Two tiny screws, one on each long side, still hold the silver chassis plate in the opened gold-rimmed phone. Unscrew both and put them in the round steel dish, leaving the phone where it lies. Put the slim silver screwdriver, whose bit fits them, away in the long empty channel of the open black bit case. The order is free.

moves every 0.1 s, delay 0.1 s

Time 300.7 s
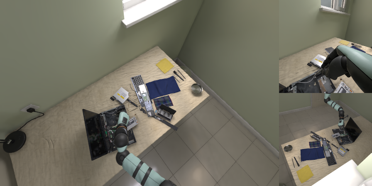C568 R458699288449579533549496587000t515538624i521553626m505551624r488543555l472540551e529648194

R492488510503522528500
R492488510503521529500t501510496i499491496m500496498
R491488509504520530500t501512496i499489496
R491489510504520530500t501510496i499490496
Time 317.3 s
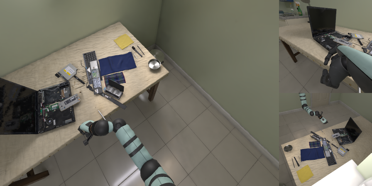C568 R416681255475587458418504557004t516532607i522558608m505544573r489540565l473538558e514641217

R485498491513471499500t499500501i500502501m500500502r500500502
R486499491513471500500t500500501i500501501r500500501
R487501490513471500500
R486503491514471500500
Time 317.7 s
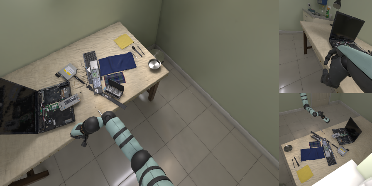C568 R411680251493595469401497515004t515533608i522560609m505543574r489540566l473538560e504635227

R487505490514471501500
R488506489514471502500
R489507490513472502500
R491506492511477502500
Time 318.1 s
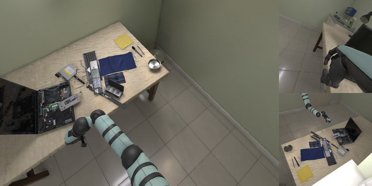C568 R405683247500599489405497470004t516532609i522560610m505543574r489540566l473538560e494630232

R493504495509483501500
R497502496505490500500
hold
hold
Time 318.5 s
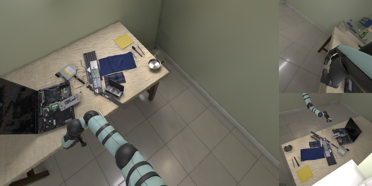C568 R403684246500600500414500450004t516533609i522560610m505543574r489540566l473538560e488626233

hold
B501500500
B506500500
B515500500
B526499500
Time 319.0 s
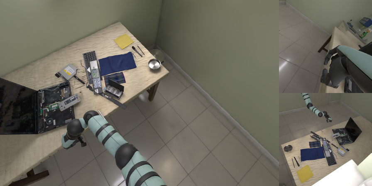C568 R403684246500600500414500450004t516533609i522560610m505543574r489540566l473538560e488626234

B537498500
B546498500
B553498500
B559498500
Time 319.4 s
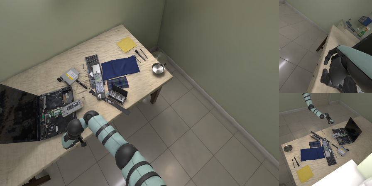C568 R402688248500600500414500449004t516533609i522560610m505543574r489540566l473538560e488630236

B563497500
B565497500
B565497499
B564497499
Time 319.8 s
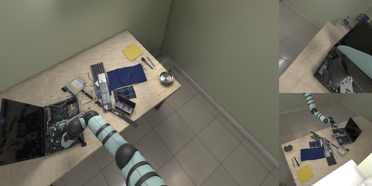C567 R400692253500600500414500450004t516533609i522560610m505543574r489540566l473538560e486634240

B561498500
B556498500
B548498500
R501501500 B540498500
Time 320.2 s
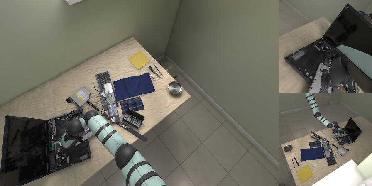C568 R403688246500600500414500450004t516533609i522560610m505543574r489540566l473538560e488630233

B531499500
B520499500
B509499500
hold
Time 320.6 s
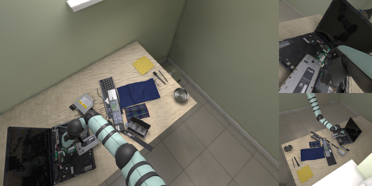C568 R400689245500600500413500450004t516533609i522560610m505543574r489540566l473538560e485631232

hold
hold
hold
R499505497500496500500
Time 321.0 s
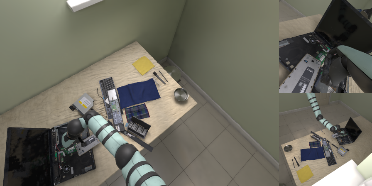C568 R400689244500600500413500450004t516533609i522560610m505543574r489540566l473538560e486631231

R498510494500492500500
R496514493500491500500
R497516494500492500500
R498513496500495500500
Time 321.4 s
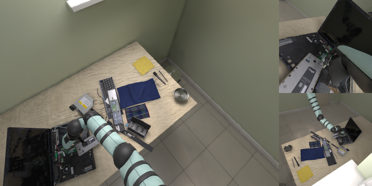C568 R399693242500600500419501442004t516533609i522560610m505543574r489540566l473538560e483629232

R500508499
hold
R500501500
hold
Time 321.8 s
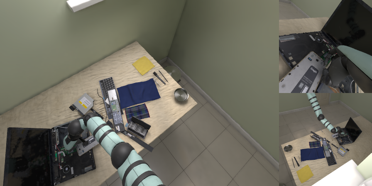C568 R399697241501600500421501438004t516533609i522560610m505543574r489540566l473538560e482628232

R500500500
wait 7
R500501500
R500502500
R500503500
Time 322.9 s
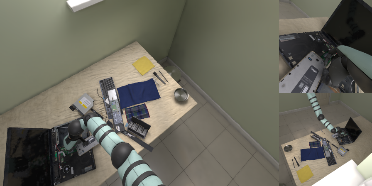C568 R399698241500600500421501439004t516533609i522560610m505543574r489540566l473538560e482628232

R500503500
R500502500
R500502500
R500502500
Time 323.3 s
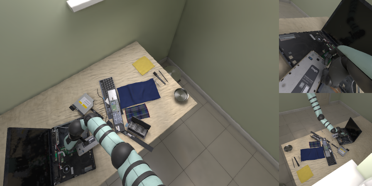C568 R399699241500600500421501438004t516533608i522560610m505543574r489540566l473538560e482628232

hold
hold
Rt499500500
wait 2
Rt500503501i500496500
Rt500504501i499495500
hold
Rt500503500i500495500
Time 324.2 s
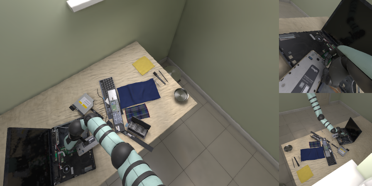C568 R399699241501600500421501439000t515535608i522557610m505543574r489540566l473538560e482628232

Rt500503500i500495500
Ri500495500
Rt500503501
Rt500503501i500500499
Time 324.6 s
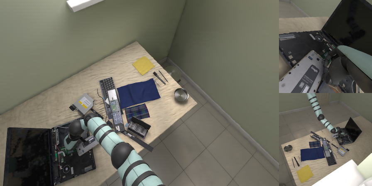C568 R399699241500600500421501439000t515538608i521551610m505543574r489540566l473538560e482628232

Rt500504500i500501499
Rt501501499i500497498m500500499
Rt501502498i500494497m500500497r500500497l500500497
hold
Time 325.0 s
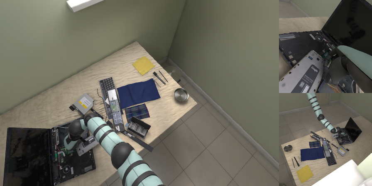C568 R399699241500600500421501439000t515541608i521552610m505543574r489540566l473538560e482628232

Rm500500497r500500497
Rm500500497r500500497l500500498
Rm500500497r500500497l500500498
R500499500m500500497r500500497l500500498
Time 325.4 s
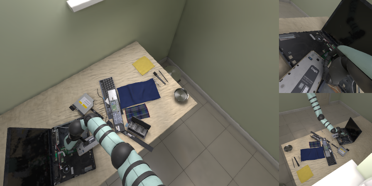C568 R399699241500600500421501439000t516540607i521550609m505544570r489540562l473538556e482628232

R500498500m500500497r500501497l500500498
R500496500m500500497l500501498
R500495501m500500497
R500494501m500501498r500501499l500501499
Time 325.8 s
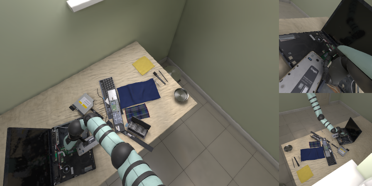C568 R399698241500600500421501439000t516540607i521550609m505544566r488541558l473538553e482628232

R500493500l500501499
R500492500r500501499
R500492500t500501500i500498499
R500494500m500500501r500500501l500500501
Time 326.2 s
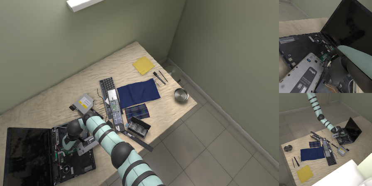C568 R399695241500600500421501438000t516540607i521550609m505545565r488542557l472539552e482628233

R500496500m500499502r500499502
Rm500499503l500499502
Rr500499502
hold
hold
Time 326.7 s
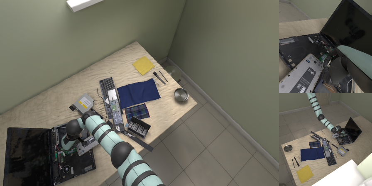C568 R399693241500600500421501439000t515539608i521550609m505544567r488541560l473539554e482628233

R500501500t500501499i500499499m500500501r500500501l500500501
R500503500t500498500i500503500m500500503r500500503l500499502
R500505501t500495500i501508500m500500506r500499505l500499504
R500506501t500494501i501510501r500499505l500499504
R499506501
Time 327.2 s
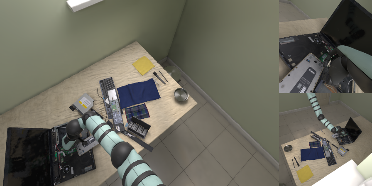C568 R399695241501600500421501439000t515538608i521553609m505543571r489541563l473538557e482628233

R499506501
R500505501m500500501
R501505500
hold
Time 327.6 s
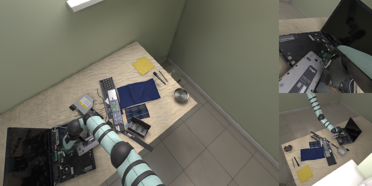C568 R399697242501600500421500439004t515533609i522560610m505544574r489540566l473537559e481628233

hold
hold
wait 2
R499501500
R499502501
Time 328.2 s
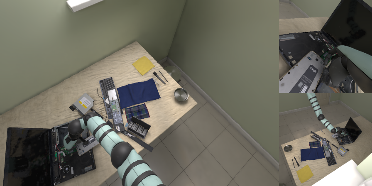C568 R399698241500600500421501439004t515533609i522561610m505543574r489540566l473537559e482628233

R499503501
R500503500
R500503499
hold
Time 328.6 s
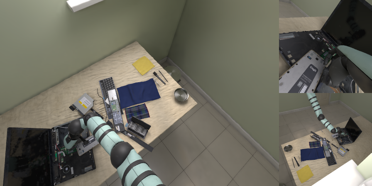C568 R399699242500600500421501439004t515533608i522560610m505543574r489540566l473537559e481628233

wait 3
R501501499
R501499499
Rt501499501
R501500500
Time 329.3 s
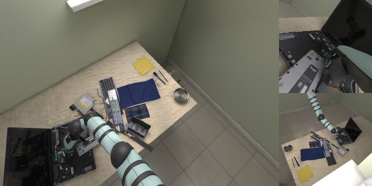C568 R399699242501600500421501439004t515533608i522560610m505543574r489540566l473537559e481628233

R501501500
R501502500
R500502500t499500500
R500502500
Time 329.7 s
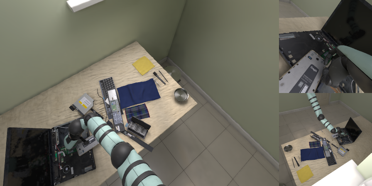C568 R399699242500600500421501439004t516533608i522560610m505543574r489540566l473537559e482628233

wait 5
Rt500502501i500496500
Rt500504501i500495500
Ri500495500
R501502499t500503501i500495500
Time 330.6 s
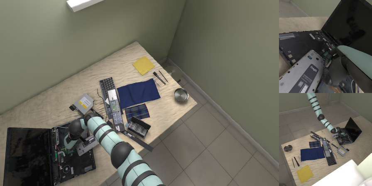C568 R399699242500600500421501439000t516536608i522557610m505543574r489540566l473537559e482628233

Rt500502501i500495500
Rt500502500i500495499
Rt500503500
Rt500503500
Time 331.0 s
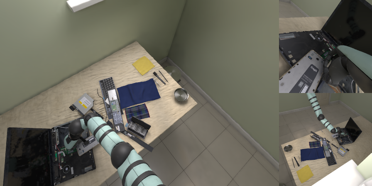C568 R399699242500600500421501438000t516539608i521552610m505543574r489540566l473537559e482628233

Rt500503501i500499500
Rt500499500
Rt500501499i500497498m500500498r500500499l500500499
Rt501502498i500496497m500500497r500500497l500500497
Ri500496498m500500497
Rm500500497r500500497
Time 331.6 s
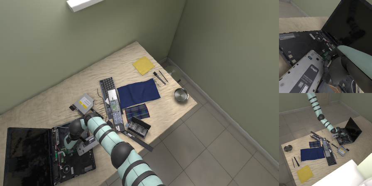C568 R399699241500600500421500439000t516539607i521551609m505544573r489540565l473537558e482628233

Rm500500497r500500497l500500498
Rm500500497l500500498
Rm500500497r500500497l500500498
Rm500500497l500501498
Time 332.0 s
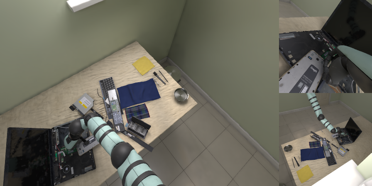C568 R399699241500600500421500439000t516540607i521550609m505544569r489540561l473537555e482628233

R501499500m500500497r500501498
R501498500
R500497500m500501498r500501499l500501499
R499495500t500503499i500497498r500501499
